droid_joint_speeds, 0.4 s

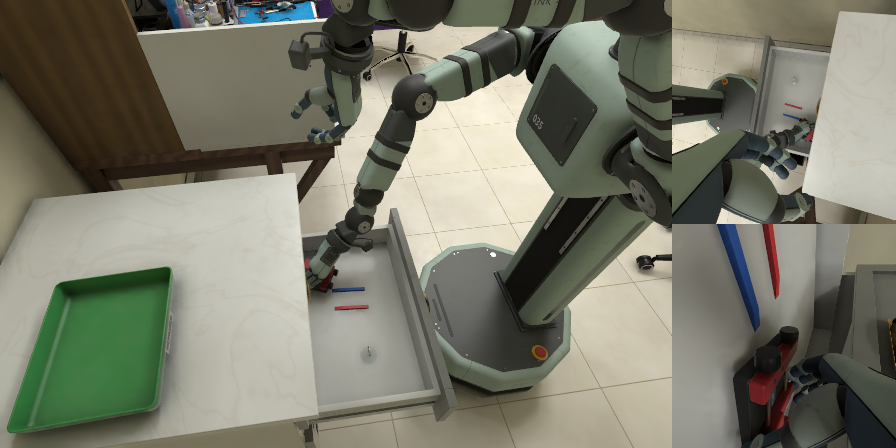R joints 83 -13 16 60 0 29 -78, 617 11 26, 62 -27 -74, 42 91 1, 65, tips 14 -2 105, 18 76 105, 4 75 106, -10 70 102. L joints 151 -11 0 67 -43 -64 -159, 583 54 514, 67 -39 -63, 57 -26 78, 26, tips 13 -20 105, 20 -58 105, 5 -58 105, -8 -34 55. Torso joints 618. Camera 596 516 851, -7 -62 -78, -99 13 -1

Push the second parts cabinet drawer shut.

[-0.15, -0.02, -0.06, -0.28, -0.03, -0.10, -0.03, 0.38, 0.000, 0.000, 0.000, 0.000, 0.000, 0.000, 0.000, 0.000, 0.000, 0.000, 0.000, 0.000, 0.00, 0.00, 0.00, 0.00, 0.00, 0.00, 0.00, 0.68, 0.000, 0.000, 0.000, 0.000, 0.000, 0.000, 0.000, 0.000, 0.000, 0.000, 0.000, 0.000, 0.000]
